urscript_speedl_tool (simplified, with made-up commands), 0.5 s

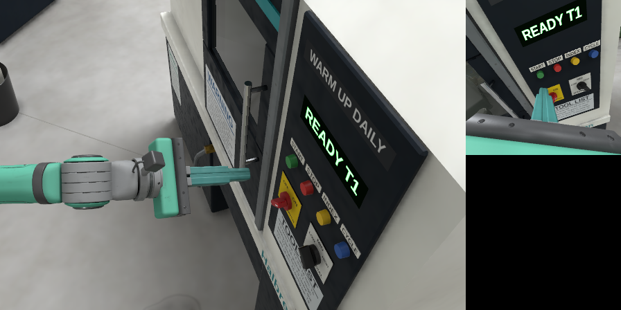R 32 633 476, 88 34 32, 14 47 -87, 0. Camera 1771, 2 77 64, 100 -3 0

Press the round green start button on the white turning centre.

speedl(in_tool([0.029, -0.013, 0.116, 0.00, 0.00, 0.00]), a=5)
rq_move(255)
